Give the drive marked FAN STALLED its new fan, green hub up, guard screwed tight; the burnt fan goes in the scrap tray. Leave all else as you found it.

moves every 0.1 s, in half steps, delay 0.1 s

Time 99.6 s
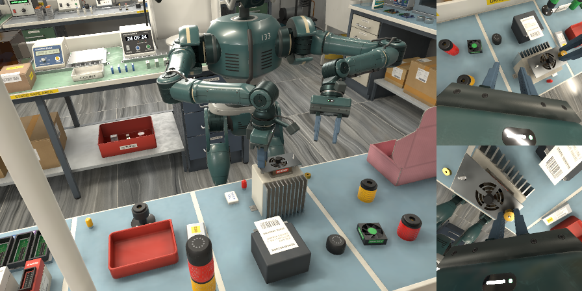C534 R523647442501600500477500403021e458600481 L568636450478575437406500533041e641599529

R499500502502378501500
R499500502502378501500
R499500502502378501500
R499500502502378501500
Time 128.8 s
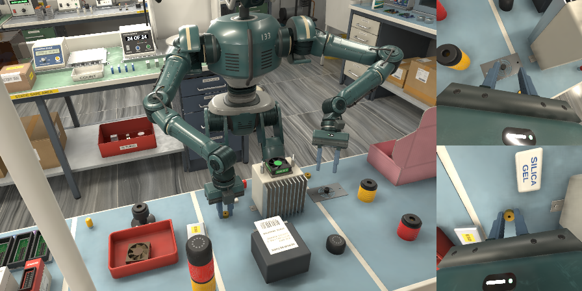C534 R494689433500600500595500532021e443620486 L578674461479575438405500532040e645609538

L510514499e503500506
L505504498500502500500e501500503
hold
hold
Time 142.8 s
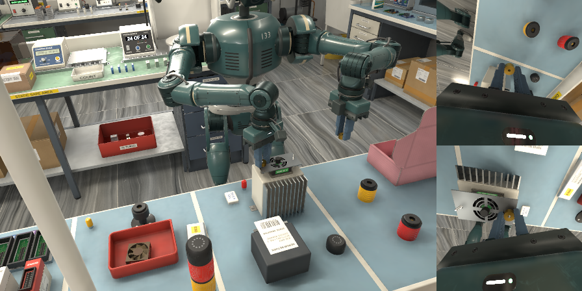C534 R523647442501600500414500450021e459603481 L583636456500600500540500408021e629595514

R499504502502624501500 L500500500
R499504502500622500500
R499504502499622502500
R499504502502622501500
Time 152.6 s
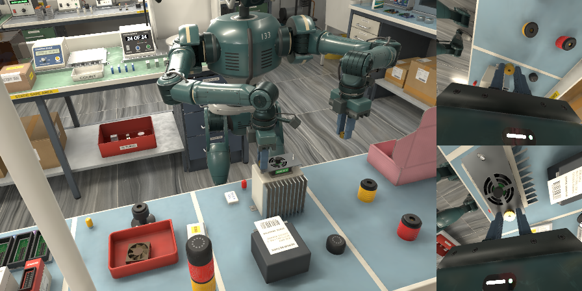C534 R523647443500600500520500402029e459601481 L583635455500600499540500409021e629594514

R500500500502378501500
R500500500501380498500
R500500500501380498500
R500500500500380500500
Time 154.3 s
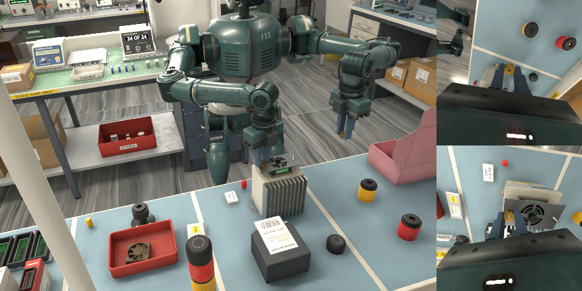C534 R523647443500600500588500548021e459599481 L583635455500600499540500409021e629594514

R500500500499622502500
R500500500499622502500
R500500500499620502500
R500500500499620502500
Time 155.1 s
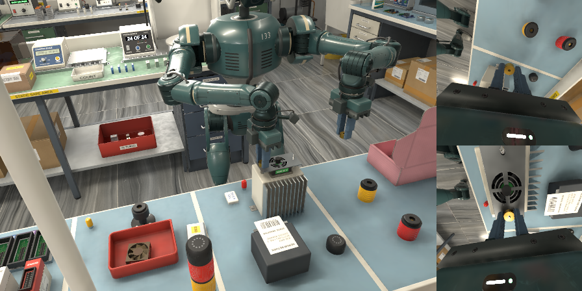C534 R523647442500600500528500404021e459601481 L583635455500600499540500409021e629594514

R499500502500620500500
R499500502500620500500
R499500502499620502500
R499500502499620502500
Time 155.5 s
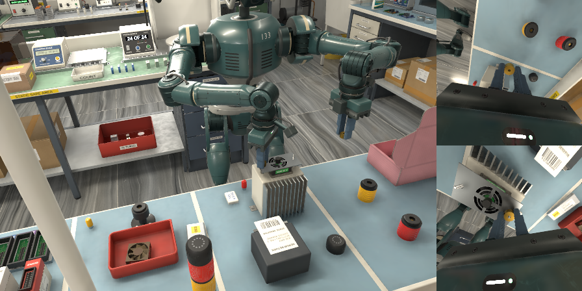C534 R523647442500600500443500418021e459602481 L583635455500600499541500409021e629594514

R499500502499622502500
R499500502499620502500
R499500502499620502500
R499500502499622502500
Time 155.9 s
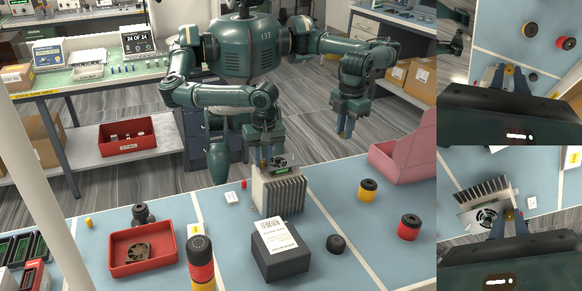C534 R523647442500600500400500493021e459604481 L583635455500600499540500409021e629594514

R501500503499622502500
R501500503500620500500e503516502
R501500503500620500500
R501500503502620501500
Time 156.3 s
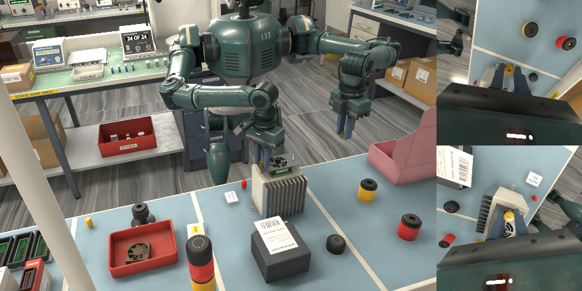C534 R523647442500600500432500574021e460606481 L583635455500600499540500409021e629594514

R501500503500622500500
R501500503500614500500
R502500501502570501500
R502500501502526501510
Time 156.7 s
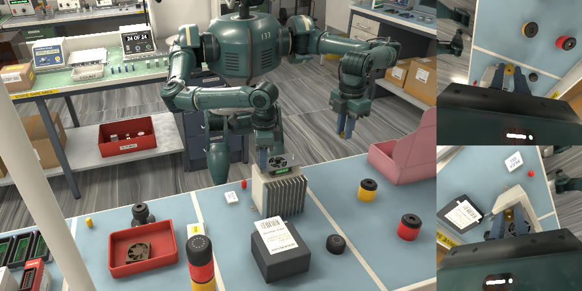C534 R523647442500600500513500599021e460608481 L583635455500600499540500409021e629594514

R502500501500504500508
hold
hold
hold
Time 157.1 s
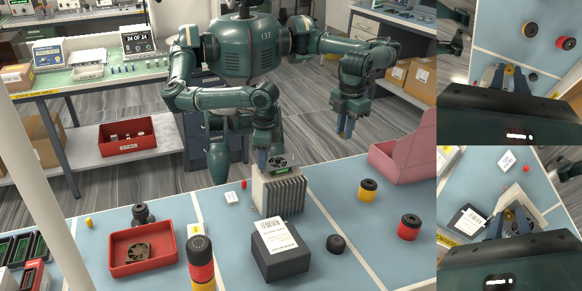C534 R523647443500600500524500597029e461608481 L583635455500600499540500409021e629594514

hold
R500500500500450500500
R500500500500402500500
R498500499500382500500
R498500499501380498500
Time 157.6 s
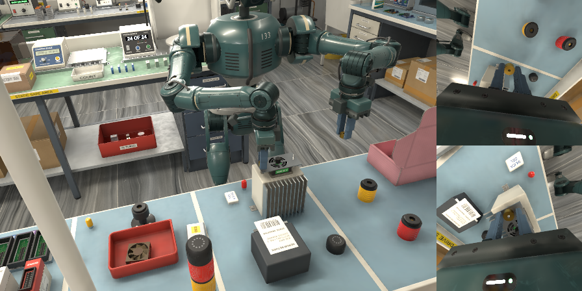C534 R523647443500600500489500599029e460607481 L583635455500600499540500409021e629594514

R500500500503378499500
R500500500500378500500
R500500500500380500500
R498500499500380500500
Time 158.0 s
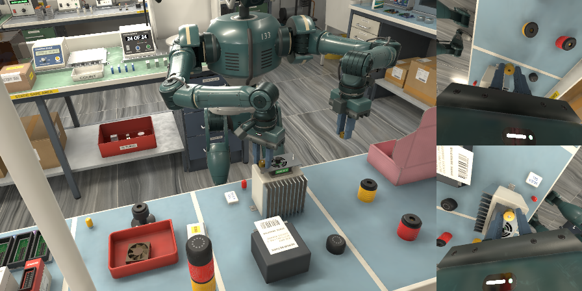C534 R523647443500600500416500554029e460605481 L583635455500600499541500409021e629594514

R500500500500380500500
R500500500501380498500
R500498500501378498500
R498500499500380500500
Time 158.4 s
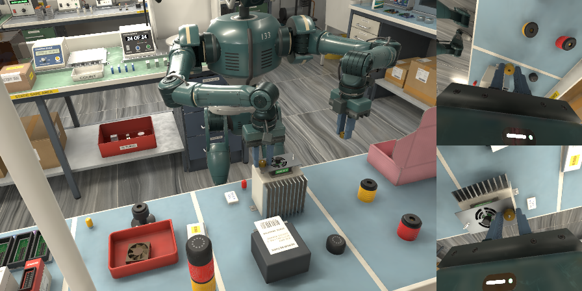C534 R523647443500600500405500468029e459603481 L583635455500600499540500409021e629594514

R500500500500380500500
R500500500500380500500
R500500500500380500500
R500500500503378499500e499502502
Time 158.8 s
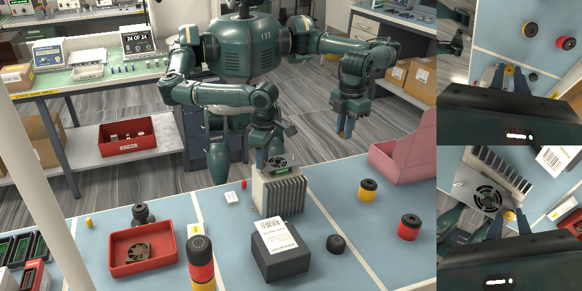C534 R523647442500600500465500406029e459601481 L583635455500600499540500409021e629594514

R502500501503378499500
R502500501500380500500
R500500500500380500500
R498500499501380498500
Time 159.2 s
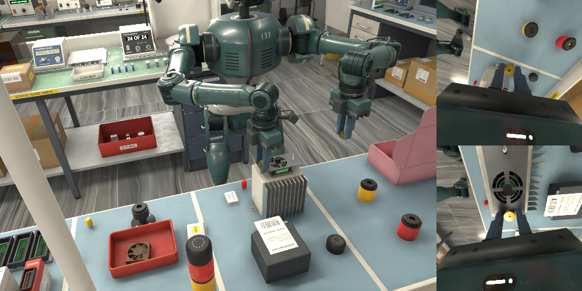C534 R523647443500600500551500414029e459601481 L583635455500600499540500409021e629594514

R500500500501380498500
R500500500500378500500
R500500500500378500500 L500500500
R500500500500380500500
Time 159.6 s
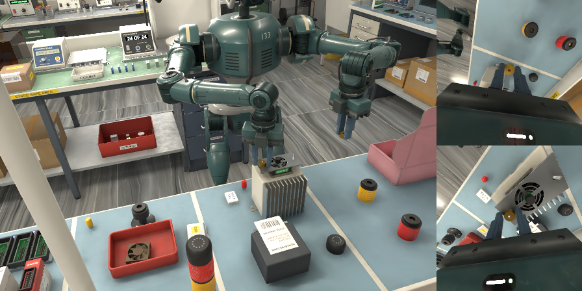C534 R523647442500600500599500486029e458600481 L583635455500600499540500409021e629594514

R500500500500380500500
R500500500502386501472
R500500500502428501500
R500500500500474500500
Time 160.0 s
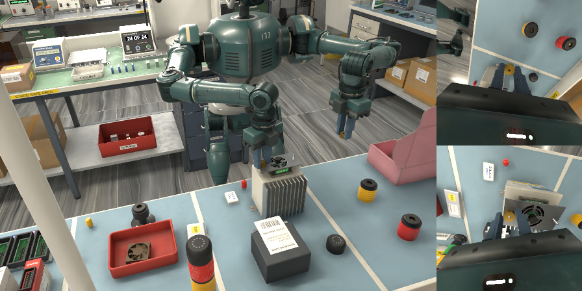C534 R523647442500600500574500567027e458599481 L583635455500600499541500409021e629594514

hold
hold
hold
R500500500500550500500
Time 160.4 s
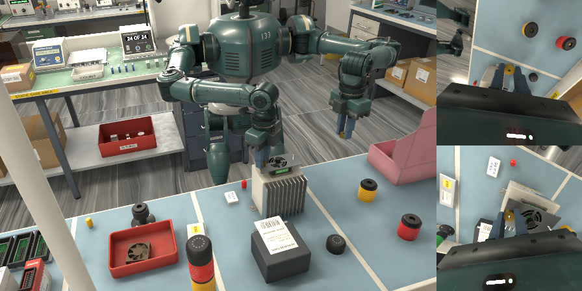C534 R523647442500600500566500575021e458599481 L583635455500600499540500409021e629594514

R500500500500600500500
R500500500500620500500
R500500500499620502500
R500500500499620502500
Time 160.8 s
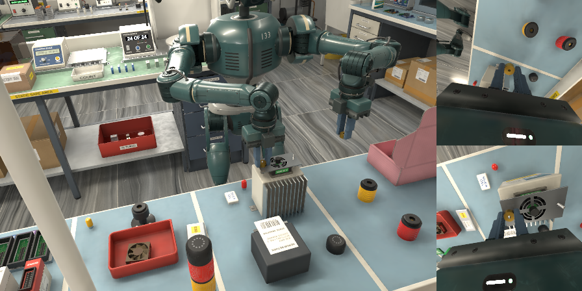C534 R523647443500600501599500516021e458599481 L583635455500600499540500409021e629594514

R500500500499620502500e499508502
R498500499499620502500
R498500499499622502500
R497500501499622502500
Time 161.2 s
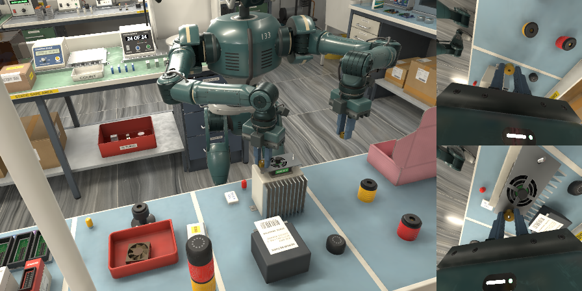C534 R523647443501600500575500434021e459601481 L583635455500600499541500409021e629594514

R497500501499622502500
R497500501499622502500
R497500501499620502500
R497500501499620502500
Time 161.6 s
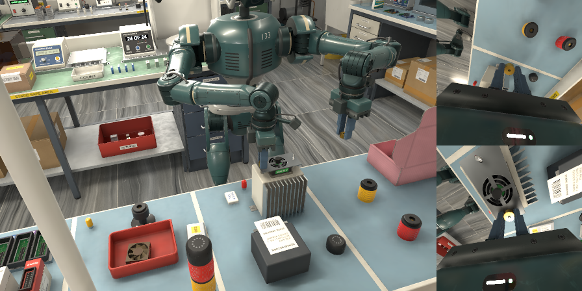C534 R523647442501600500495500400021e459601481 L583635455500600499541500409021e629594514

R497500501499622502500
R497500501500622500500
R499500502502620501500e503514502
R499500502501620503500
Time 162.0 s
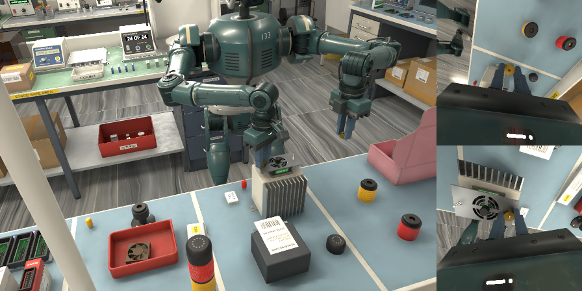C534 R523647442501600500419500442021e459602481 L583635455500600499540500409021e629594514

R499500502499620502500
R499500502500620500500
R499500502500620500500
R499500502500622500500
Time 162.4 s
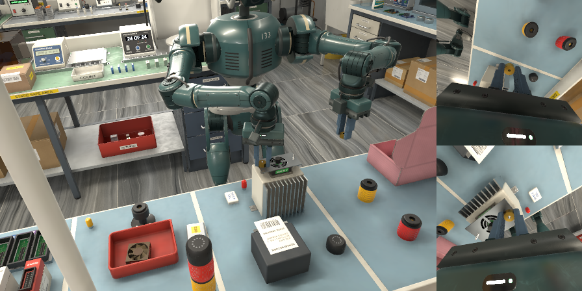C534 R523647442500600500403500526021e459605481 L583635455500600499540500409021e629594514

R499500502500622500500
R499500502499622502500
R499500502499620502500
R499500502500620500500
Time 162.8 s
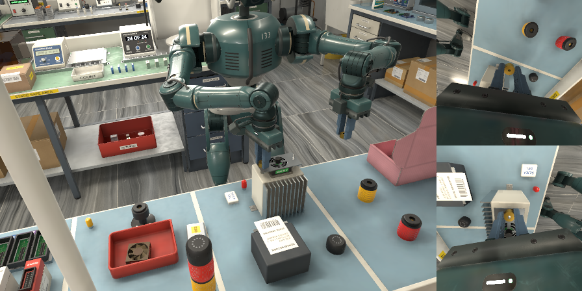C534 R523647442500600500460500592021e460606481 L583635455500600499540500409021e629594514

R499500502500612500500
R499500502500572500500
R499500502500528500500
hold
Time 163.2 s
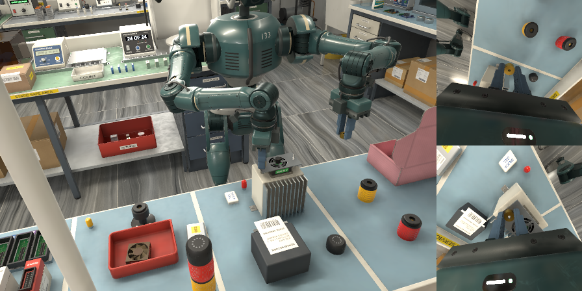C534 R523647442500600500524500597021e460608482 L583635455500600499541500409021e629594514

hold
R499500502500498500514
hold
hold
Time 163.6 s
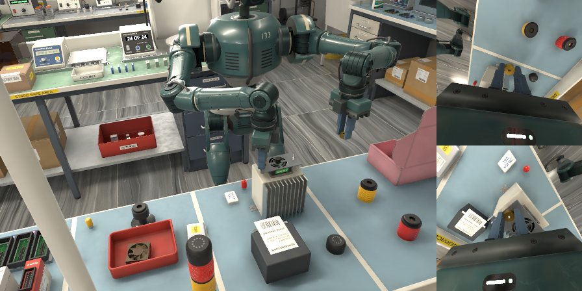C534 R523647443500600500525500597027e460608482 L583635455500600499540500409021e629594514

hold
hold
R501492498
R500482500500498500500 L497500501
R495470497498490499500 L486500497500502500500
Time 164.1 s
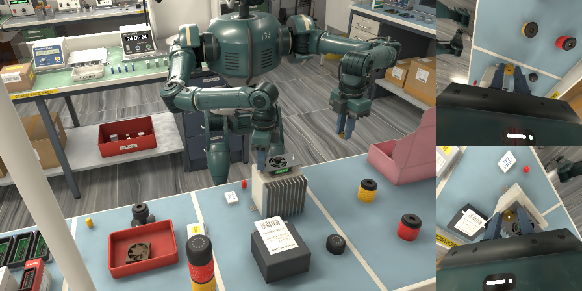C534 R523647443500600500524500597035e460608481 L583635455500600499540500409021e629594514

R485462494495476497526 L469500494500506500500
R469460489491454492500 L446500490500510500500
R455462486485434489500 L425500487500512500500
R445464483478418490500 L406500484501514498500
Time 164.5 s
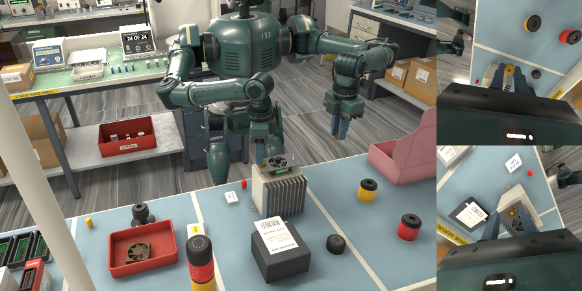C534 R520640441503600497506503600046e456605481 L577635454500600500537500407021e625594511

R440468480473408491500 L397500483500514500500
R438476479469406494500 L401500483500514500500
R437482481466406499500 L414500486500514500500
R436490480464406503500 L437500490500510500500
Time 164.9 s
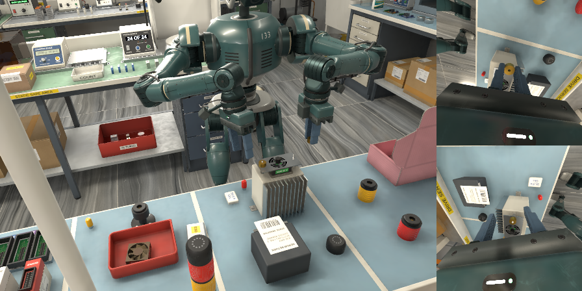C534 R507633437516597483445523581061e438604485 L556635451500600500527500404021e610593501

R436498480460408505500 L462498494499506502500
R435506481456410509500 L481498496
R433510481452410512500
R431512480450412515500 L498500499
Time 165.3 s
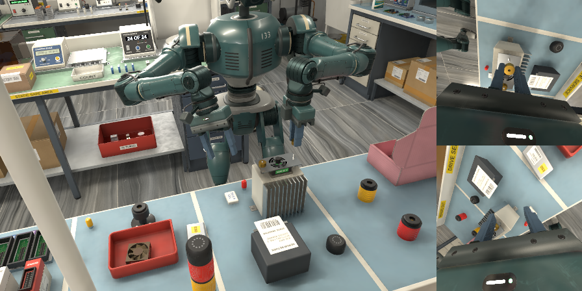C534 R493632433529591470409536519061e420606493 L546635449500600500522500402021e602593498

R433512481449416517500
R438510483448424519500
R444508485453434517500
R460506489464450514500
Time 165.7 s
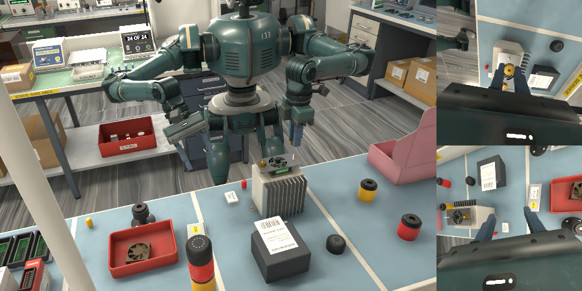C534 R479634429541581458414518452061e406608505 L546635449500600500522500402021e602593498

R474506492476468510500
R489502496487484507500
R497500498
hold
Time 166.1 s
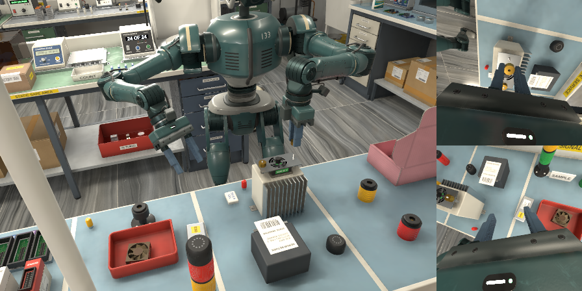C534 R473635427546576454429500429061e402609511 L546635449500600500522500402021e602593498

hold
L500512500500492500500
L500526500500480500500
L501538498500474500500
